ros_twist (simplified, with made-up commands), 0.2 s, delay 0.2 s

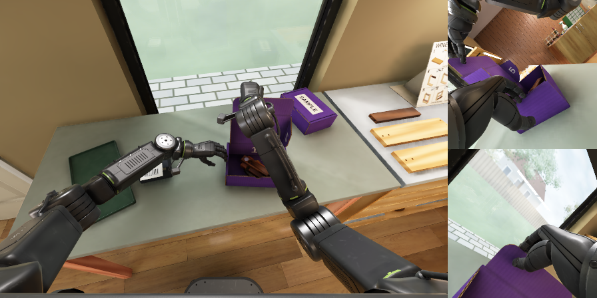R 622 -64 1135, 58 -3 -82, 82 -4 58, 7, tips 13 28 105, 18 47 106, 4 46 106, -11 46 103, -23 53 92. L 524 20 932, 7 -52 -85, -11 85 -52, 38, tips 13 -14 105, 18 -66 105, 3 -63 105, -11 -64 102, -24 -66 92. Base. Head 0 52. Camera 125 2 1519, 62 0 -79, 0 -100 0

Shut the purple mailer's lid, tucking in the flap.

right_twist: {linear: {x: 0.000, y: 0.000, z: 0.000}, angular: {x: 0.00, y: 0.00, z: 0.00}}
right_gripper: {position: 0.000}
right_thumb: {thumb_x: 0.025, thumb_y: 0.151, thumb_z: -0.098}
right_index: {index_x: -0.010, index_y: -0.083, index_z: -0.046}
right_middle: {middle_x: 0.005, middle_y: -0.047, middle_z: -0.025}
right_ring: {ring_x: 0.005, ring_y: -0.013, ring_z: -0.008}
right_little: {little_x: 0.000, little_y: -0.005, little_z: 0.000}
left_twist: {linear: {x: 0.000, y: 0.000, z: 0.000}, angular: {x: 0.00, y: 0.00, z: 0.00}}
left_gripper: {position: 0.023}
left_thumb: {thumb_x: 0.000, thumb_y: 0.000, thumb_z: 0.000}
left_index: {index_x: -0.002, index_y: 0.006, index_z: 0.001}
left_middle: {middle_x: 0.000, middle_y: 0.000, middle_z: 0.000}
left_ring: {ring_x: 0.000, ring_y: 0.000, ring_z: 0.000}
left_little: {little_x: 0.000, little_y: 0.000, little_z: 0.000}
cmd_vel: {linear: {x: 0.000, y: 0.000}, angular: {z: 0.00}}
head: {pan: 0.00, tilt: 0.00}
